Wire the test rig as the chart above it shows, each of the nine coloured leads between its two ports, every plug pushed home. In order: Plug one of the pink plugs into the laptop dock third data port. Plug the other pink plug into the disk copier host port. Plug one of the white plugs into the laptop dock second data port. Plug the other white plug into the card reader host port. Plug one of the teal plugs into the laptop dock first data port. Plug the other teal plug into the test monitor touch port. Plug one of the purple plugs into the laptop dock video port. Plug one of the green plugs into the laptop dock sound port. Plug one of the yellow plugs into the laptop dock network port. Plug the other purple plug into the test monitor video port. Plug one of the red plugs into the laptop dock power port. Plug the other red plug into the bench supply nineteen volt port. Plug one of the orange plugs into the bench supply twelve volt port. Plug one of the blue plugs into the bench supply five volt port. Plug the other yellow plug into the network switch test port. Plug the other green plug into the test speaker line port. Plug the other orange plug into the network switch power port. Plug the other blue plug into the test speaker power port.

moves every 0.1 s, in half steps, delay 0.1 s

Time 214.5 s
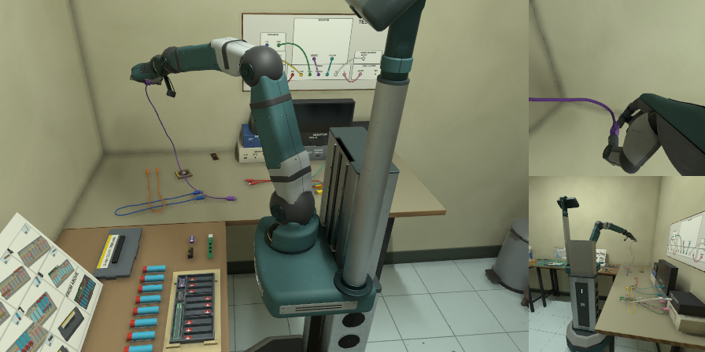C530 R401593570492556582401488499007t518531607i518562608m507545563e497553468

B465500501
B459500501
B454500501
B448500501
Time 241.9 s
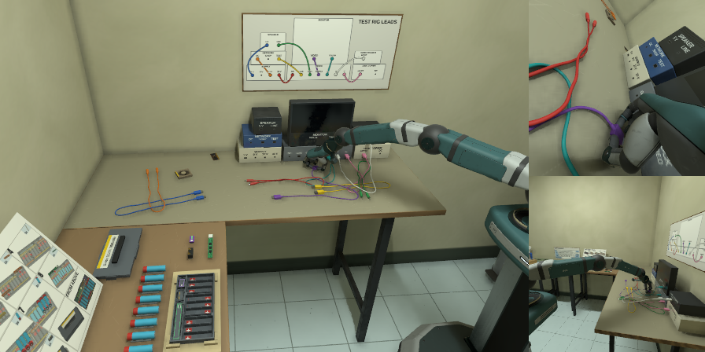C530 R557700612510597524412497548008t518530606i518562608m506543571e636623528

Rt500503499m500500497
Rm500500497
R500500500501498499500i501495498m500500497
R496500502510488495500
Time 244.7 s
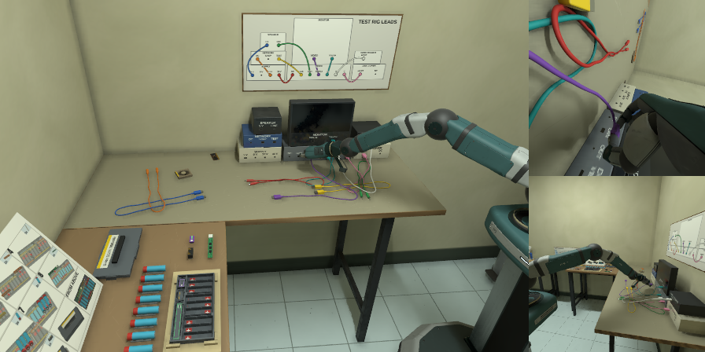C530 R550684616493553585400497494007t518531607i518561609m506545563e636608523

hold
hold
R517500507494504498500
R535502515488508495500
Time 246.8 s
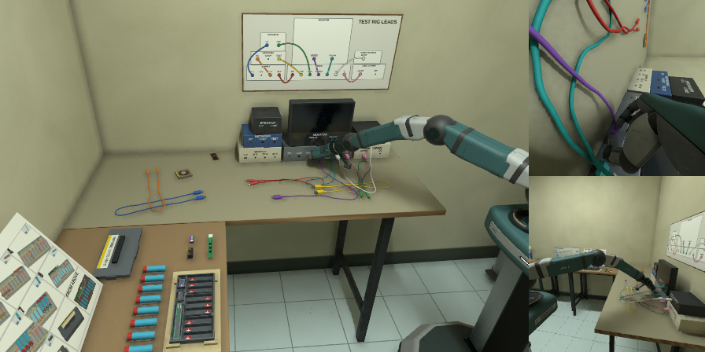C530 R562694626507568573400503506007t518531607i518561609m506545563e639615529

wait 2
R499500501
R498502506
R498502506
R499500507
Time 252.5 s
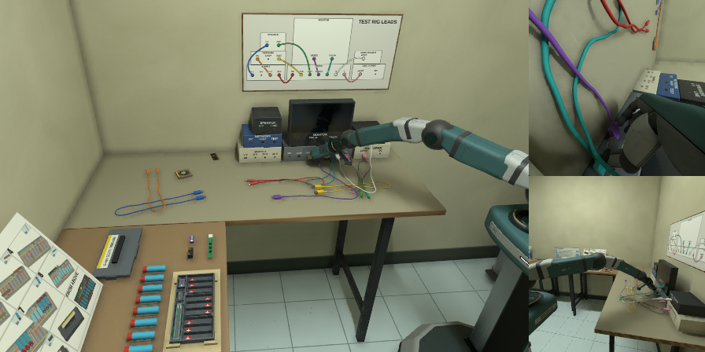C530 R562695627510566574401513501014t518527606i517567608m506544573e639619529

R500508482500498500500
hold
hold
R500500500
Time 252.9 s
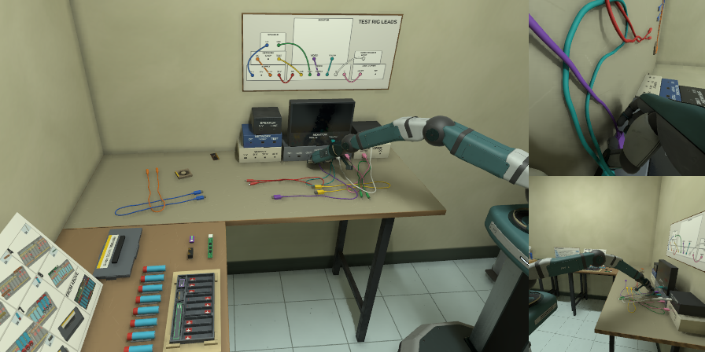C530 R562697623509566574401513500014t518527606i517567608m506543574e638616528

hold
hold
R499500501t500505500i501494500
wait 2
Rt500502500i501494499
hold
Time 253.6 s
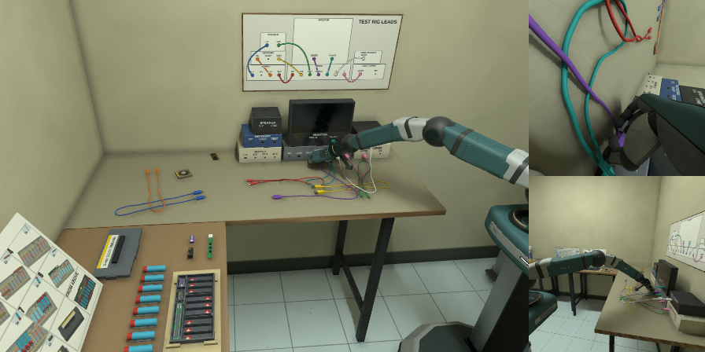C530 R562697623509566574401513500007t518531606i518562608m506543574e638616528

Rt500501500
Rt500503500
Rt500503500
Rt500501500
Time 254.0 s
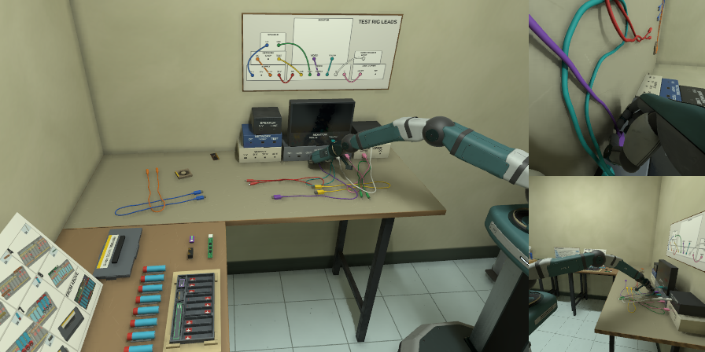C530 R562697623509566574401513500003t518533607i519558607m506543574e638616528

Rt500501498i500497499
Rt500502500i500500501
Rt500502499i500498499
R500498500t500501501i500501501
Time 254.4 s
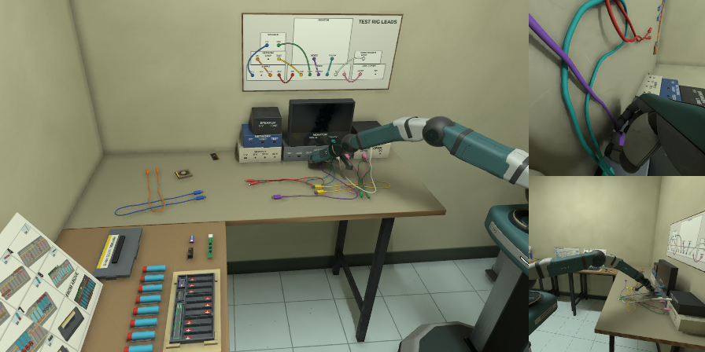C530 R562697623509566574401513500000t518535606i519556607m506543574e638616528

R501494501
R504488504
R506488508500502500500
R506492508
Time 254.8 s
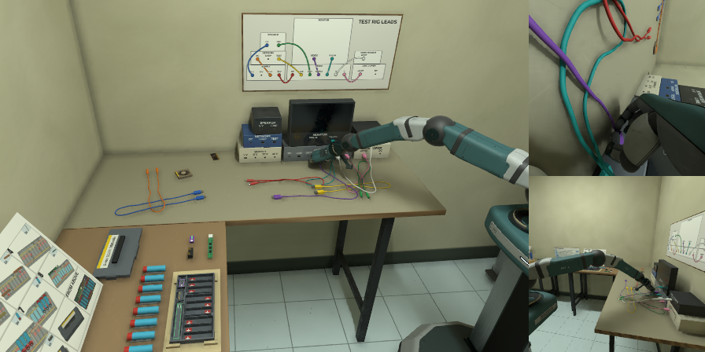C530 R563696624509566574401513500000t518536606i519557608m506543574e639615528

R506496511
R505498515
R504498517i499501501
R504498520501502501500
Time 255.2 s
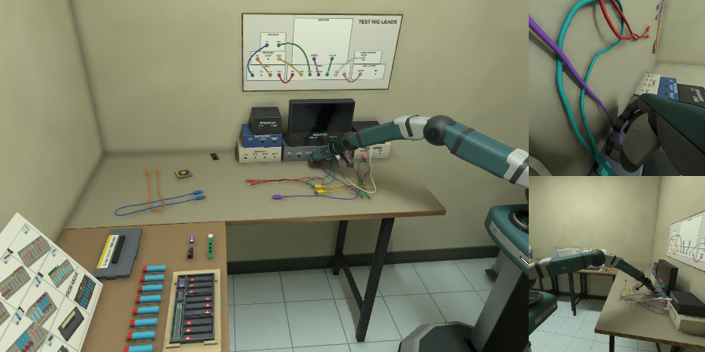C530 R563695624509566574401514500000t518536606i519557607m506543574e639615528

Rt500501499i499500501
Rt500503498i500498500m500500498
Rt500504498i500497500m500500497
Rm500500497
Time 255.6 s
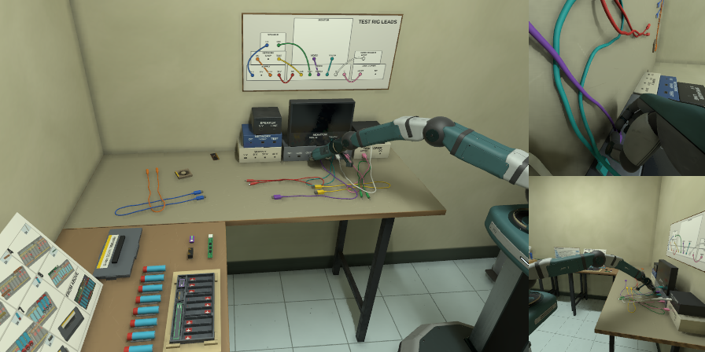C530 R563695626509566574401513501000t518537606i519556606m506543573e639616529

Rm500500497
R503500503m500500497
R503500500t500502499i500498501
R503502500t501499500i500501501m500500499
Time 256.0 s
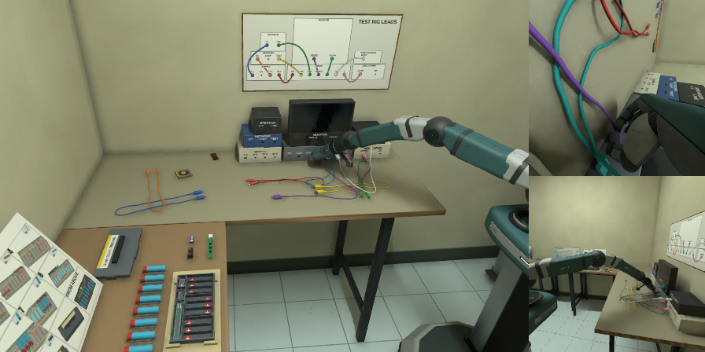C530 R563695626509566575401513501000t517537606i519556606m506543569e639616529

R503502500t500494501i499507501m500500502
Rt500491501i499511501m500500505
R500500500500500500500t499490502i498510501m500500505
Ri499508501m500500502
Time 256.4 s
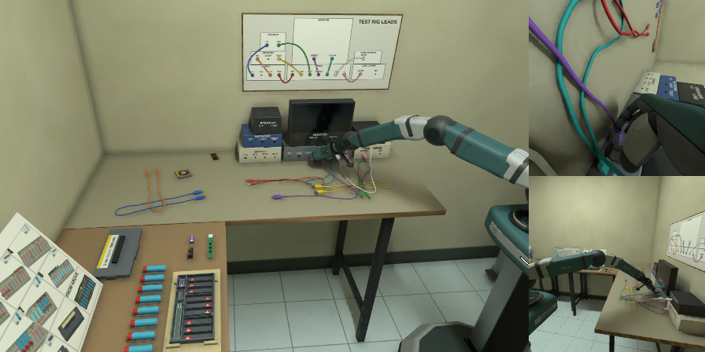C530 R564695626509566574401513501005t518533606i518561607m506543571e639615529

Rt500497500i499506501m500500502
Rt500499499i500502500
R499498499i500499500
R495482493
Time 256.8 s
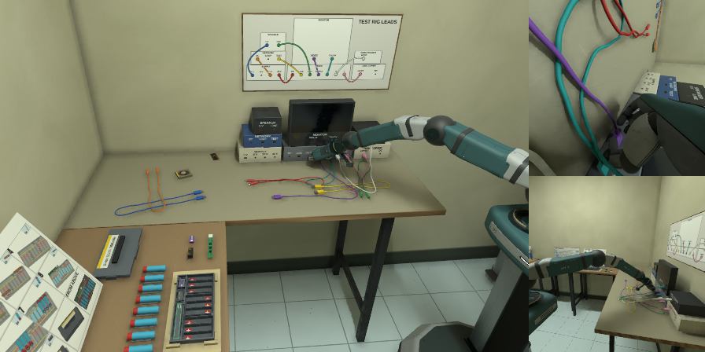C530 R563695625509566574401513501015t517527607i517570608m506543574e639616529

R493464483497500500500t500497500i500501500
R503446463489506506500
R516440442479514511500
R525436426473520516500
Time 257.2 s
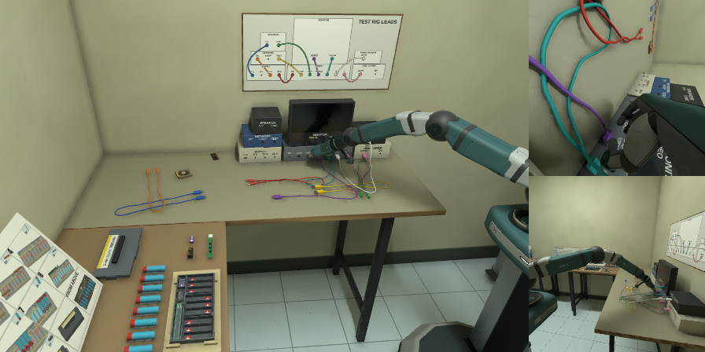C530 R563689622509569572401511502017t517525607i517570608m506543574e639608527

R529438416468524518500
R530438415467526516500
R530440417467526516500
R527450430472524513500
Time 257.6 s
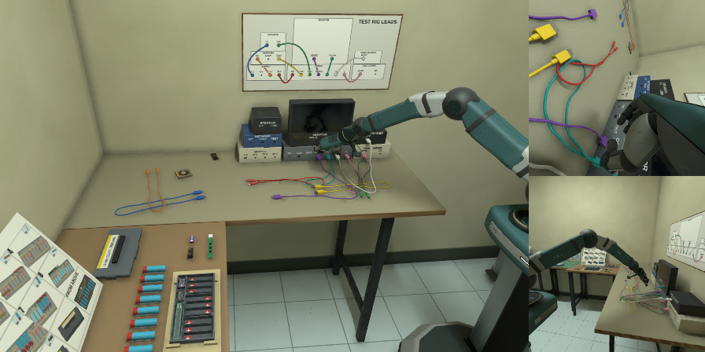C530 R568677605510582556401501516018t517524607i517570608m506543574e644587518

R521464446478518510500
R511480470486510504500
hold
hold
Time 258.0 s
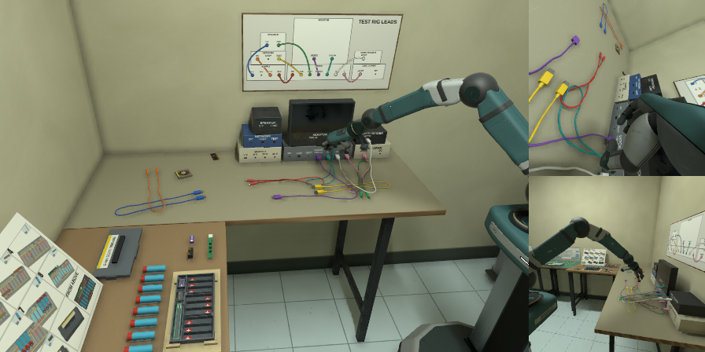C530 R572669593510590542404497529018t517524607i517570608m506543574e649576511

hold
R504500496482520508500t498490503i498511504
R508500491464542516500t498486511i499514513
R513502488449562524500t498484513i499512511
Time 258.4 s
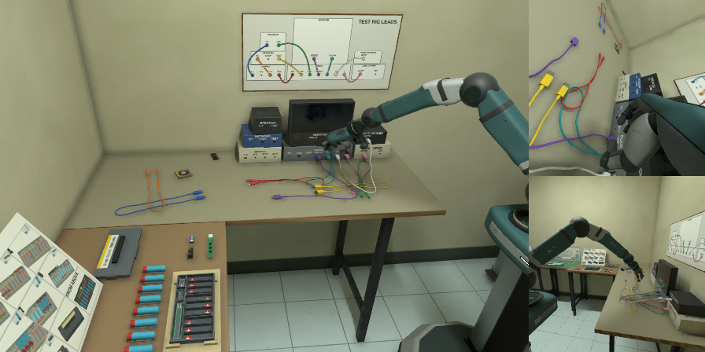C530 R573669593510592537406497533021t517522607i517572609m506543574e649576512

R516502485442576526500t498490510
R517502483439586526500t499495504i499504502
R519502482439590524500
R519502482443592522500
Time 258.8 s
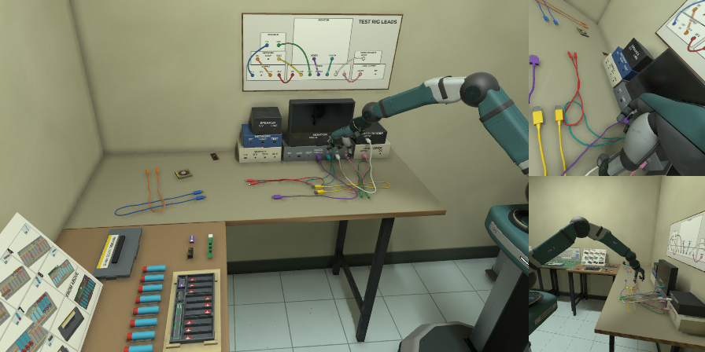C530 R575669588501600496434504575043t514506620i515585620m506543574e650577513

R517502481446594519500
R517502481449596516500
R517502481453598511500t501500500
R517500481454600507500
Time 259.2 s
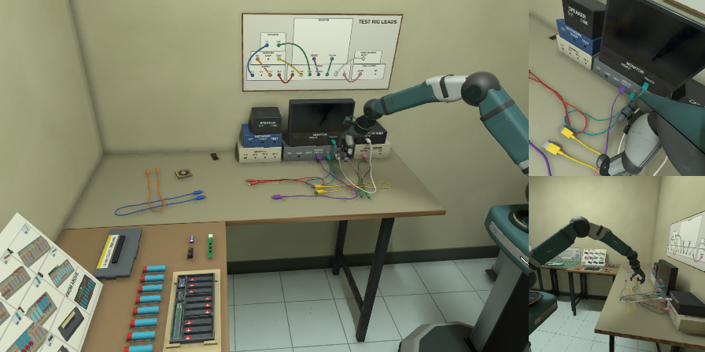C530 R578670583473590466492533594044t515506620i515588621m506543574e651576513

R517500478456602504500
R516500479460604500500
R514500478464604495500
R514500478468604491500
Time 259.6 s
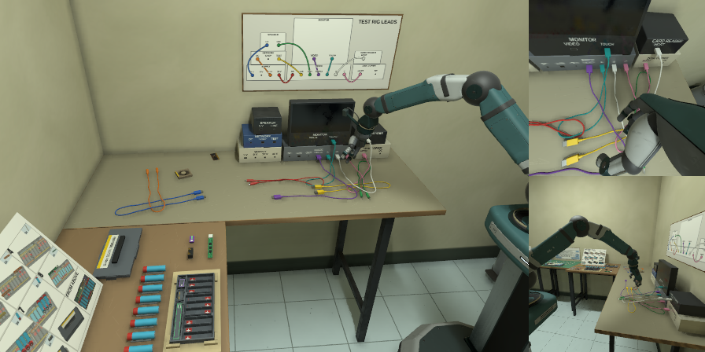C530 R580669578445578471550559564044t516506620i515588621m506543574e651576513

R515504474471604485500
R521514468468600469500
R527526460466588454500
R536546447456560438500
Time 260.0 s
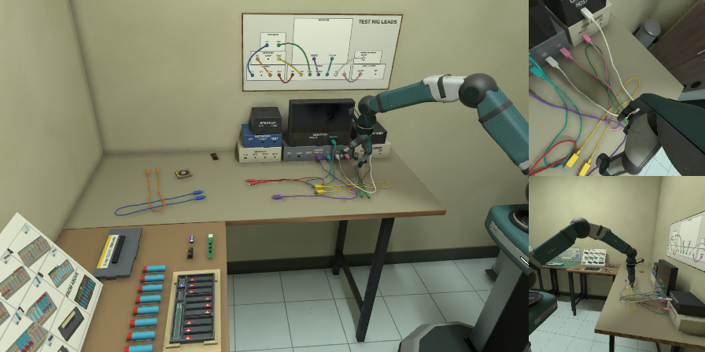C530 R584670574442582497582558499044t516506620i515588621m506543574e648578513

R546562439447530430500
R541560445450510439500
R531548458459500456500
R518526476476498476500
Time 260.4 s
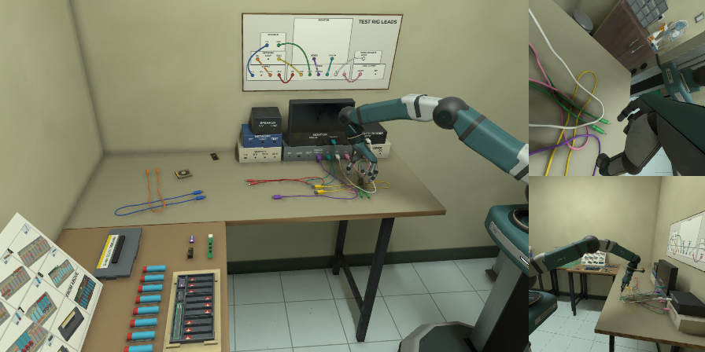C530 R593681562480596481592511462044t516506620i515588621m506543574e637600520

R508512491
hold
hold
R483514507504494511500
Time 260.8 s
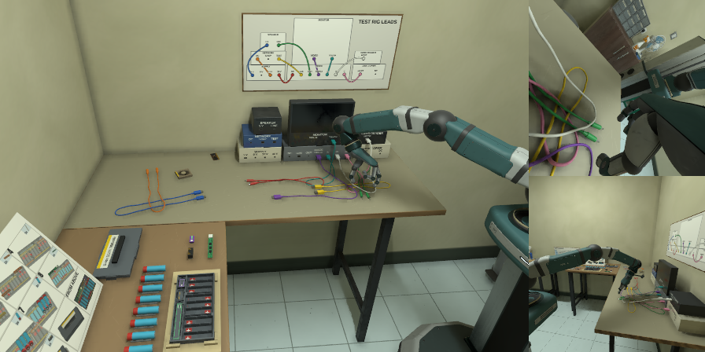C530 R596684559491595471593498463044t516506620i515588621m506543574e635609522

R467528513507486522500
R467540513507484522500
R477542511505488518500
R488536508505494510500
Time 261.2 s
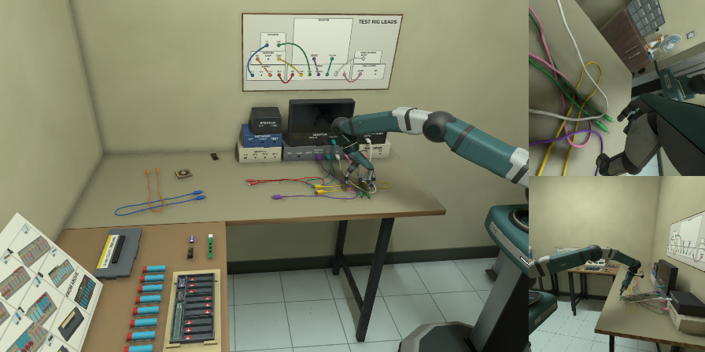C530 R591689561482595473595509469044t516506620i515588621m506543574e634610522

R497528503
R506516500
R514506499501502501500
R525500498501504501500
